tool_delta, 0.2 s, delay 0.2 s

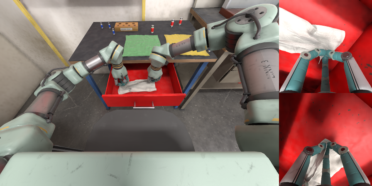R 86 505 463, 0 97 26, 11 26 -96, 0, tips 0 -5 148, 8 7 149, -6 6 148. L -125 505 426, 0 100 0, -55 0 -83, 1, tips 0 8 144, 8 -2 143, -8 -6 145. Base. Head 0 55. Camera 1188, -1 82 57, 100 1 0

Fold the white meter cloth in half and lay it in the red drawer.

R502499500500500500516t500519489i477485483m521485484 L500499500500500500499t500490494i487505492m514509490 B500500500
